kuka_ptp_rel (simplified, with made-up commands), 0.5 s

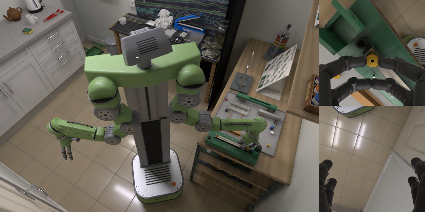R joints 101 -31 62 83 117 152 34, 21 -514 143, 0 0 -100, 95 -31 0, 126, tips 18 -74 147, 18 74 147, -18 74 147, -18 -74 147. L joints 75 -18 68 48 41 -119 63, 189 589 80, 1 0 -100, 13 -99 0, 15, tips 18 16 130, 18 -15 130, -18 -7 126, -18 7 126. Torso joints 806. Base. Camera 730 -35 1341, -61 8 -79, 17 98 -4

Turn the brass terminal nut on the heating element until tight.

L: PTP_REL {A1 -1.53, A2 -4.98, A3 7.76, A4 -5.19, A5 -2.12, A6 3.76, A7 45.42}
L: GRIP(23.3)
L: SET_thumb({thumb_x 0.2, thumb_y 3.3, thumb_z 0.0})
L: SET_index({index_x 0.0, index_y -4.1, index_z 0.1})
L: SET_middle({middle_x 0.0, middle_y -3.7, middle_z 0.8})
L: SET_ring({ring_x 0.0, ring_y 3.6, ring_z 0.8})
